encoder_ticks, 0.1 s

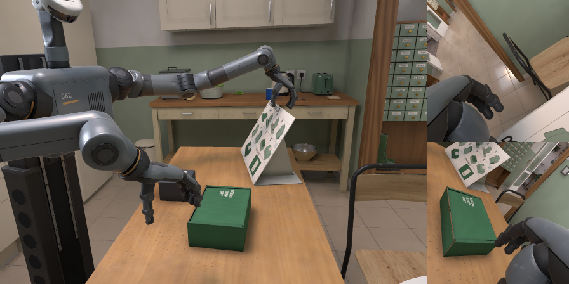R joints 28 83 -28 123 100 -48 -20, 522 -206 188, 7 12 -99, 51 85 13, 84, tips 17 -4 124, 28 97 125, 6 98 124, -17 97 121. L joints 50 67 -18 62 57 -83 18, 641 586 277, -13 -6 -99, -91 -40 14, 56, tips 17 -11 124, 27 -83 125, 6 -83 124, -16 -84 121. Torso joints 653. Base. Camera 834 -728 522, -35 89 -30, 93 36 -3
2361,2995,1734,3453,3183,1498,1822,84,17,-4,124,28,97,125,6,98,124,-17,97,121,2617,2810,1839,2752,2700,1104,2252,56,17,-11,124,27,-83,125,6,-83,124,-16,-84,121,653,0,0,2048

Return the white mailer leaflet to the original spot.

2362,2995,1733,3452,3183,1497,1822,85,17,-3,124,28,98,125,6,98,125,-17,97,121,2554,2826,1844,2808,2716,1130,2281,56,17,-11,124,27,-83,125,6,-83,125,-16,-84,121,653,0,0,2048
